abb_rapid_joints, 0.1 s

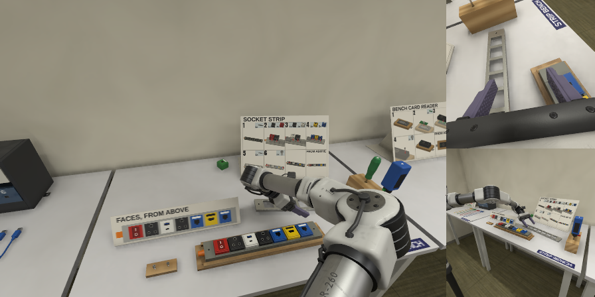R joints 64 100 -116 90 -123 99 128, 709 -401 86, -16 -80 -57, -98 19 1, 82. Torso joints 682. Base. Camera 257 -19 646, 83 -18 -53, -21 -98 0
MoveAbsJ [63.9,100.2,-115.7,89.7,-123.1,98.6,128.3], vmax, fine, tool0;
g_MoveTo 81.9;
Set_torso [681.8];
Set_base [0.0,0.0,0.0];

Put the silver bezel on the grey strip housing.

MoveAbsJ [59.6,97.4,-117.0,76.3,-124.3,93.9,122.2], vmax, fine, tool0;
Set_base [0.1,0.0,0.0];
